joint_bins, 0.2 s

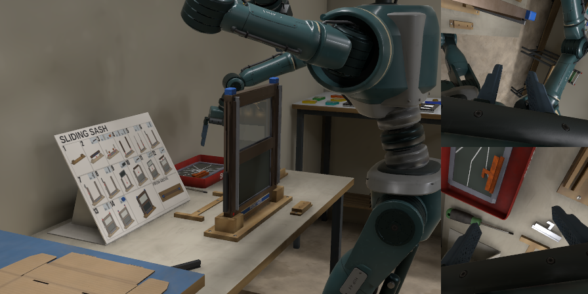R joints 83 37 -106 73 81 -59 96, 593 -249 142, 23 -1 -97, -80 -57 -18, 105. L joints 111 45 -76 130 119 -57 91, 286 -4 494, 2 -70 -71, 1 -71 70, 36. Torso joints 430. Base. Camera -308 1478 558, 45 -87 -21, -89 -46 0

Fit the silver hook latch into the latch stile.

129 124 127 129 144 109 191 243 128 128 128 128 128 128 128 84 128 128 128 128
